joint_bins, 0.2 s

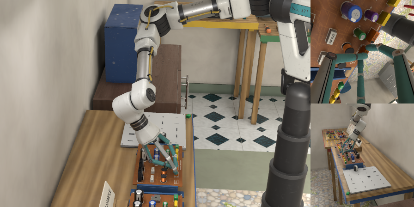R joints 68 51 -99 92 111 -68 -103, 424 -205 52, -39 41 -83, -58 59 56, 19, tips 0 9 193, 18 5 202, -19 5 202. Torso joints 521. Base. Camera 1445 790 1033, -61 -65 -45, -74 67 2

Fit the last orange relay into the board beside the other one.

127 127 128 126 128 129 127 5 128 128 128 128 128 128 128 128 128 128 128 128 128
